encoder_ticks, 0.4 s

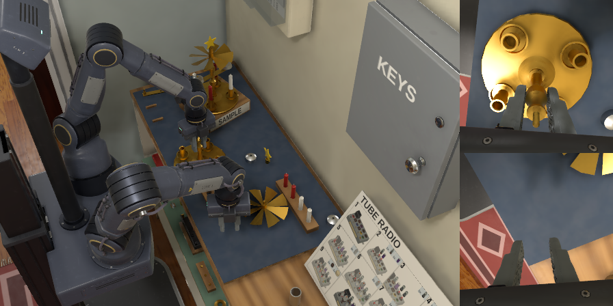R joints 41 13 43 119 -35 57 -48, 362 -261 135, 0 1 -100, 94 -34 0, 29. L joints -54 39 -45 110 10 45 107, 408 98 97, 0 0 -100, 99 17 0, 23. Torso joints 499. Base. Camera 34 -1103 1386, 26 64 -73, 92 -40 -3
2518,2195,2541,3406,1651,2695,1503,29,1434,2497,1538,3305,2165,2564,3270,23,499,0,0,2048

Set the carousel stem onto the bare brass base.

2518,2195,2541,3405,1651,2695,1503,29,1464,2481,1577,3308,2134,2554,3165,14,499,0,0,2048
